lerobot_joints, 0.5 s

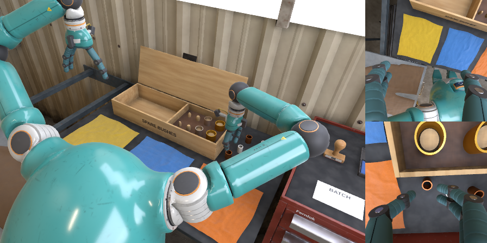R joints 128 82 -94 107 105 -82 62, 505 -258 83, 0 0 -100, 98 -20 0, 39, tips 0 -28 146, 12 28 146, -12 27 147. L joints 167 86 -89 105 -46 115 -28, 364 247 361, 0 0 -100, 0 -100 0, 126, tips 0 75 145, 12 -74 147, -12 -74 147. Torso joints 356. Base. Camera -280 -339 789, 74 27 -62, 36 -93 2
{"right_j1.pos": 128.2, "right_j2.pos": 81.5, "right_j3.pos": -94.5, "right_j4.pos": 107.1, "right_j5.pos": 105.4, "right_j6.pos": -81.6, "right_j7.pos": 62.2, "right_grip.pos": 31, "right_thumb_x.pos": 0.0, "right_thumb_y.pos": -28.2, "right_thumb_z.pos": 145.5, "right_index_x.pos": 11.5, "right_index_y.pos": 27.7, "right_index_z.pos": 146.2, "right_middle_x.pos": -11.5, "right_middle_y.pos": 27.4, "right_middle_z.pos": 146.7, "left_j1.pos": 167.1, "left_j2.pos": 85.8, "left_j3.pos": -89.4, "left_j4.pos": 104.7, "left_j5.pos": -46.1, "left_j6.pos": 115.2, "left_j7.pos": -28.3, "left_grip.pos": 100, "left_thumb_x.pos": 0.0, "left_thumb_y.pos": 75.1, "left_thumb_z.pos": 145.4, "left_index_x.pos": 11.5, "left_index_y.pos": -74.1, "left_index_z.pos": 146.5, "left_middle_x.pos": -11.5, "left_middle_y.pos": -74.1, "left_middle_z.pos": 146.5, "t1.pos": 356.3, "forward.pos": 0.0, "left.pos": 0.0, "turn_left.pos": 0.0}

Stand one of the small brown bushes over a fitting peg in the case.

{"right_j1.pos": 124.3, "right_j2.pos": 80.5, "right_j3.pos": -96.8, "right_j4.pos": 108.1, "right_j5.pos": 102.0, "right_j6.pos": -76.1, "right_j7.pos": 63.1, "right_grip.pos": 31, "right_thumb_x.pos": 0.0, "right_thumb_y.pos": -28.0, "right_thumb_z.pos": 145.5, "right_index_x.pos": 11.5, "right_index_y.pos": 27.8, "right_index_z.pos": 146.1, "right_middle_x.pos": -11.5, "right_middle_y.pos": 27.0, "right_middle_z.pos": 146.6, "left_j1.pos": 167.2, "left_j2.pos": 85.8, "left_j3.pos": -89.3, "left_j4.pos": 104.6, "left_j5.pos": -46.1, "left_j6.pos": 115.3, "left_j7.pos": -28.3, "left_grip.pos": 100, "left_thumb_x.pos": 0.0, "left_thumb_y.pos": 75.1, "left_thumb_z.pos": 145.4, "left_index_x.pos": 11.5, "left_index_y.pos": -74.1, "left_index_z.pos": 146.5, "left_middle_x.pos": -11.5, "left_middle_y.pos": -74.1, "left_middle_z.pos": 146.5, "t1.pos": 355.9, "forward.pos": -0.1, "left.pos": -0.1, "turn_left.pos": 0.0}
